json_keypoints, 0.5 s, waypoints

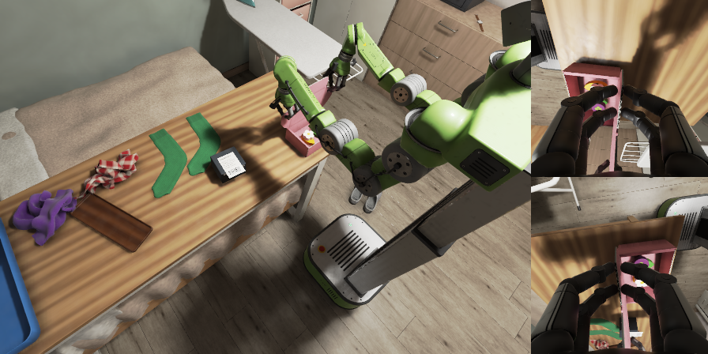R 607 -152 192, 2 21 -98, -100 10 0, 6, tips 18 -12 145, 18 9 144, -18 9 144, -18 -10 144. L 606 118 191, 2 -21 -98, 100 10 0, 6, tips 19 12 145, 18 -10 144, -18 -11 144, -18 10 144. Base. Camera 9 772 1057, 39 -36 -85, -62 -78 5
{"right": {"points": [604.9, -177.3, 309.3, 620.0, -153.7, 191.9, 594.3, -151.2, 191.9], "thumb": [18.5, -12.4, 144.7], "index": [18.4, 9.3, 144.1], "middle": [-18.4, 9.2, 144.1], "ring": [-18.4, -9.8, 144.1]}, "left": {"points": [603.5, 143.0, 308.4, 619.1, 119.0, 191.1, 592.9, 116.4, 191.1], "thumb": [18.5, 11.8, 144.6], "index": [18.4, -10.4, 144.0], "middle": [-18.4, -10.9, 143.7], "ring": [-18.4, 10.3, 144.0]}, "base": [0.0, 0.0, 0.000]}

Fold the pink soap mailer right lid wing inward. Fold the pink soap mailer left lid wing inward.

{"right": {"points": [582.8, -176.9, 308.2, 606.4, -155.9, 192.0, 588.9, -146.3, 191.9], "thumb": [18.5, -6.4, 143.9], "index": [18.4, 3.2, 142.5], "middle": [-18.4, 1.2, 141.6], "ring": [-18.4, -3.0, 142.8]}, "left": {"points": [580.7, 143.8, 307.2, 607.8, 123.6, 191.3, 584.2, 110.7, 191.2], "thumb": [18.5, 14.1, 147.3], "index": [18.4, -14.2, 147.0], "middle": [-18.4, -14.1, 146.8], "ring": [-18.4, 14.0, 147.0]}, "base": [0.0, -0.5, 0.000]}
